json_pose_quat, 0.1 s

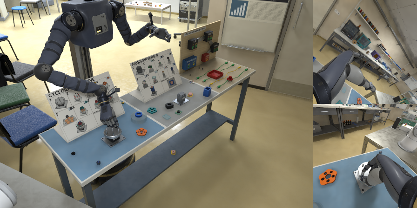R 475 -340 83, 37 21 -91, 50 -87 0, 2, tips 15 33 125, 16 57 126, 7 44 69, -10 41 62, -21 40 56. L 461 167 465, 35 -93 -7, -94 -35 -6, 96, tips 15 12 123, 21 -106 124, 4 -106 125, -13 -107 122, -28 -104 102. Base. Camera 1218 -1165 963, -42 72 -56, 86 51 1
{"right": {"position": [0.475, -0.340, 0.083], "rotation": [0.054, -0.943, -0.252, -0.210], "gripper": 0.002, "thumb": [0.015, 0.033, 0.125], "index": [0.016, 0.057, 0.126], "middle": [0.007, 0.044, 0.069], "ring": [-0.010, 0.041, 0.062], "little": [-0.021, 0.040, 0.056]}, "left": {"position": [0.461, 0.167, 0.465], "rotation": [0.371, 0.589, -0.433, 0.572], "gripper": 0.096, "thumb": [0.015, 0.012, 0.123], "index": [0.021, -0.106, 0.124], "middle": [0.004, -0.106, 0.125], "ring": [-0.013, -0.107, 0.122], "little": [-0.028, -0.104, 0.102]}, "base": [0.000, 0.000, 0.000]}

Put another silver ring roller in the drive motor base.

{"right": {"position": [0.474, -0.341, 0.079], "gripper": 0.000, "thumb": [0.015, 0.037, 0.124], "index": [0.017, 0.054, 0.125], "middle": [0.007, 0.044, 0.070]}, "left": {"position": [0.461, 0.166, 0.465]}}
